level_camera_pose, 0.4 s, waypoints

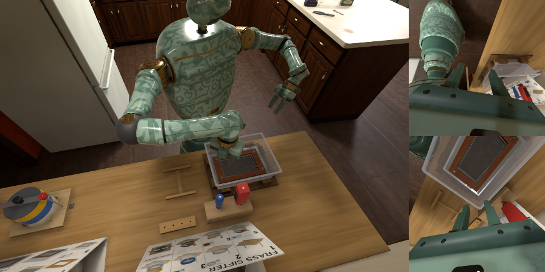R 65 642 388, 0 100 0, 90 0 -44, 34. L 352 718 748, -45 83 -32, 19 -26 -95, 57. Base. Camera 854, -2 78 62, 100 2 0
R516660347500600500590500456034 L588679437455583468519474405057 B500500500

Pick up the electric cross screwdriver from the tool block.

R519652341499600500553501415047 L588680437
